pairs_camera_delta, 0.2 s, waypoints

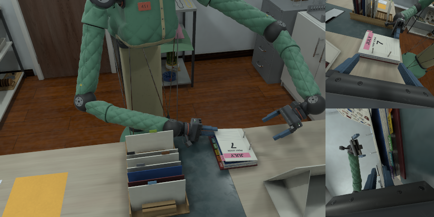R 249 110 1391, 99 7 10, -12 79 60, 18. L 484 89 1295, -82 51 27, -12 -61 78, 110. Base. Camera 1012, -3 -79 -62

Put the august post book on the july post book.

R: position x=-25 y=+0 z=+0 rotation rx=+0.0 ry=+0.0 rz=-0.1 grip=+1 | L: position x=+0 y=+0 z=+0 rotation rx=+0.0 ry=+0.0 rz=-0.1 | base forward=+0 left=+0 turn_left=+0.0
